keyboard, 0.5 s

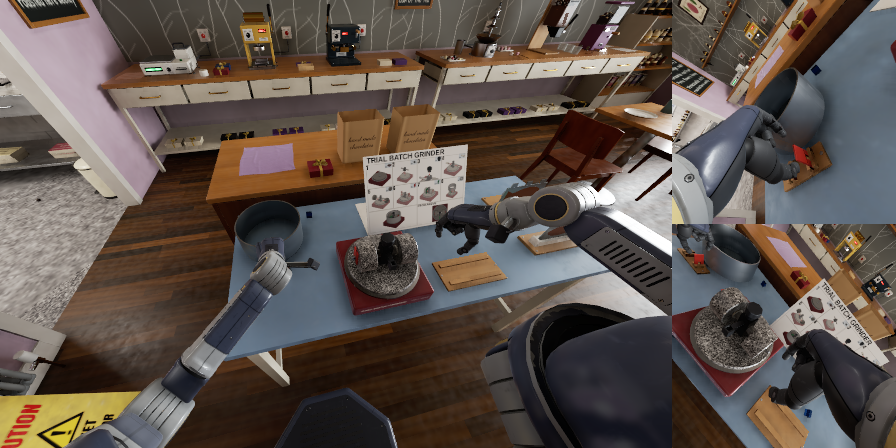R 292 451 358, 0 100 0, -54 0 84, 32, tips 15 15 124, 15 79 125, 6 43 75, -10 40 66, -21 39 60. L -190 603 407, -22 95 21, 17 25 -95, 30, tips 15 -15 125, 15 -76 126, 6 -44 75, -10 -40 66, -22 -39 60. Base. Camera 687, 0 73 68, 100 0 0

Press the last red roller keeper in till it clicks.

L> f6 w1 q1 j1 x3 thumb 0 -1 0 index 0 -1 -1 middle 0 0 -1 little 1 0 0
